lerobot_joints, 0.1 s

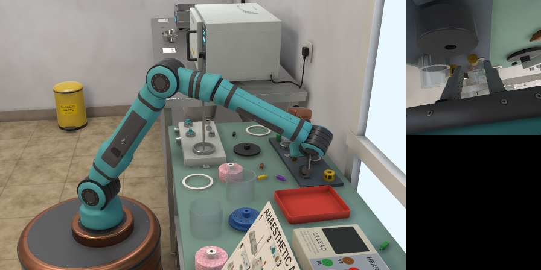R joints 12 28 84 44 95 -124, 847 -7 52, -20 75 -63, -97 -25 0, 36. Base. Camera 685 -1605 849, -11 90 -41, 99 11 -1
{"j1.pos": 11.9, "j2.pos": 28.0, "j3.pos": 84.1, "j4.pos": 44.2, "j5.pos": 94.5, "j6.pos": -124.0, "grip.pos": 33, "forward.pos": 0.0, "left.pos": 0.0, "turn_left.pos": 0.0}

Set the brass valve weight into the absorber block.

{"j1.pos": 11.4, "j2.pos": 27.9, "j3.pos": 85.0, "j4.pos": 44.4, "j5.pos": 93.6, "j6.pos": -124.2, "grip.pos": 33, "forward.pos": 0.1, "left.pos": 0.0, "turn_left.pos": 0.0}
